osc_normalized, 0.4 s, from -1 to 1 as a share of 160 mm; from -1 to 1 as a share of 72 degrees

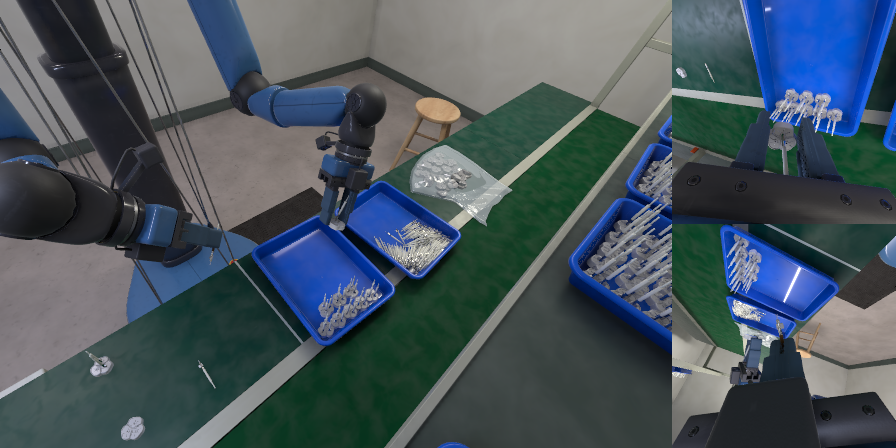R 521 -42 269, 7 68 -73, -83 -36 -42, 3. L 569 192 203, 20 -41 -89, 32 89 -34, 32. Camera 862 -135 678, -44 50 -75, 67 73 10

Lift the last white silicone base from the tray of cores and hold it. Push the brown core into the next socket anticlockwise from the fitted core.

[0.146, 0.223, 0.345, 0.133, 0.166, -0.115, 0.93, 0.048, -0.381, 0.184, 0.044, -0.300, -0.554, 0.44]
